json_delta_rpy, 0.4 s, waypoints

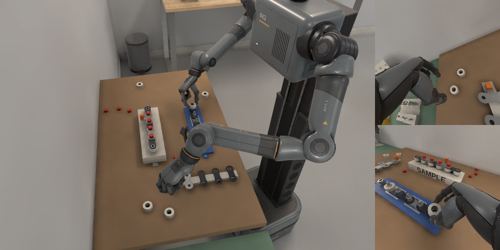R 317 -275 56, -5 49 -87, 99 -7 -10, 17, tips 16 24 123, 25 68 125, 6 45 64, -13 42 57. L 622 200 155, 0 0 -100, -99 -17 0, 30, tips 17 -14 124, 26 -78 125, 6 -44 75, -13 -40 67. Base. Camera 821 763 1012, -30 -66 -69, -90 43 -2

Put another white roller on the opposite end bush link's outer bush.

{"right": {"position": {"x": -0.3, "y": -0.2, "z": -8.8}, "rotation": {"roll": 0.0, "pitch": -0.1, "yaw": 0.0}, "grip": 0.02, "thumb": {"thumb_x": 2.7, "thumb_y": 14.9, "thumb_z": -3.2}, "index": {"index_x": -1.0, "index_y": -14.1, "index_z": -3.9}, "middle": {"middle_x": 0.0, "middle_y": 0.1, "middle_z": 0.0}, "ring": {"ring_x": 0.2, "ring_y": -0.4, "ring_z": 0.2}}, "left": {"position": {"x": 0.1, "y": -0.3, "z": 0.0}, "thumb": {"thumb_x": -0.1, "thumb_y": 0.1, "thumb_z": 0.0}, "index": {"index_x": -0.1, "index_y": -0.2, "index_z": 0.0}, "middle": {"middle_x": 0.0, "middle_y": 0.0, "middle_z": 0.3}, "ring": {"ring_x": 0.0, "ring_y": 0.0, "ring_z": 0.7}}, "base": {"forward": -0.1, "left": 0.0, "turn_left": 0.0}}
